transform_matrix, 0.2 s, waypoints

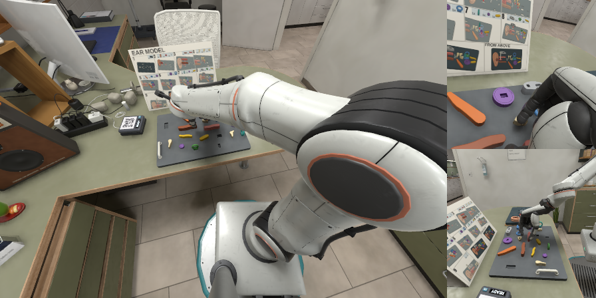R 536 281 80, 15 23 -96, 89 -46 3, 22, tips 22 35 176, 22 97 178, 9 61 105, -15 57 94, -30 56 85. Camera 12 157 602, 56 0 -83, 0 -100 0
matrix: 0.433 0.888 0.151 0.536 0.860 -0.458 0.227 0.281 0.271 0.032 -0.962 0.080; gripper: 0.022; thumb: 0.022 0.035 0.176; index: 0.022 0.097 0.178; middle: 0.009 0.061 0.105; ring: -0.015 0.057 0.094; little: -0.030 0.056 0.085

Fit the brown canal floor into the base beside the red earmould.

matrix: 0.306 0.947 0.095 0.537 0.928 -0.320 0.191 0.292 0.212 0.030 -0.977 0.080; thumb: 0.022 0.036 0.176; index: 0.021 0.096 0.178; middle: 0.009 0.062 0.105; ring: -0.015 0.058 0.094
